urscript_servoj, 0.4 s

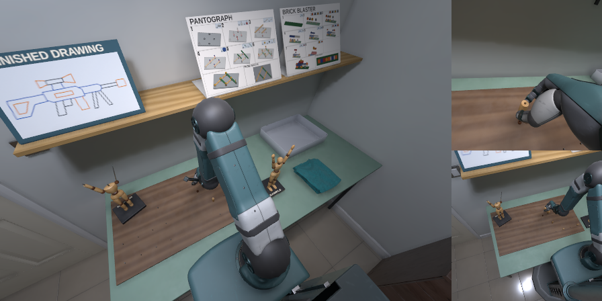R joints -3 41 134 -38 46, 529 57 180, 22 44 -87, 84 -53 -6, 5, tips 15 33 124, 16 61 125, 7 45 63. Torso joints 755. Base. Head -28 47. Camera 11 136 947, 61 -32 -73, -46 -89 0
servoj([-0.0473, 0.7165, 2.3324, -0.6601, 0.7983])
rq_move(242)
set_thumb([0.015, 0.033, 0.124])
set_index([0.016, 0.061, 0.125])
set_middle([0.007, 0.045, 0.063])
set_torso([0.755])
set_base([0.000, 0.000, 0.0000])
set_head([-0.4807, 0.8176])

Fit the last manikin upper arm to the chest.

servoj([-0.1934, 0.5869, 2.2175, -0.4147, 0.8749])
rq_move(255)
set_thumb([0.016, 0.042, 0.122])
set_index([0.017, 0.053, 0.123])
